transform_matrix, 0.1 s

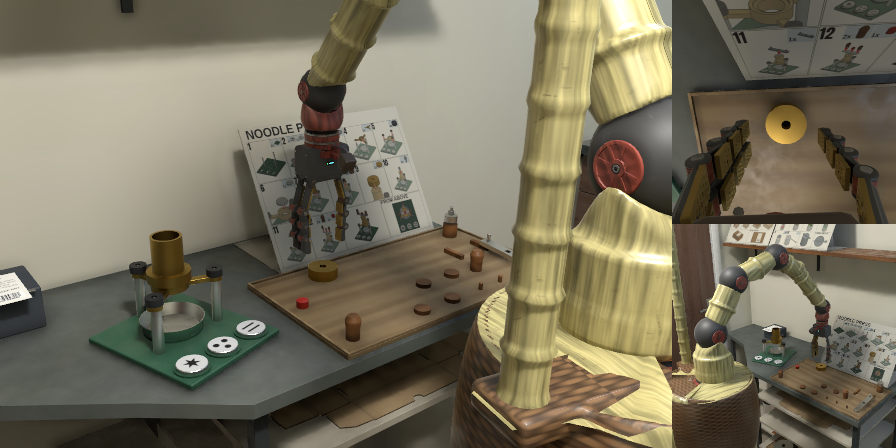R 674 89 891, 0 0 -100, 21 -98 0, 76. Base. Camera -429 566 1372, 85 -39 -35, -41 -91 1
matrix: 0.977 0.214 0.003 0.674 0.214 -0.977 -0.001 0.089 0.003 0.001 -1.000 0.891; gripper: 0.076
base: 0.000 0.000 0.000

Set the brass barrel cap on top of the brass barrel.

matrix: 0.977 0.213 0.003 0.674 0.213 -0.977 -0.001 0.088 0.002 0.001 -1.000 0.885
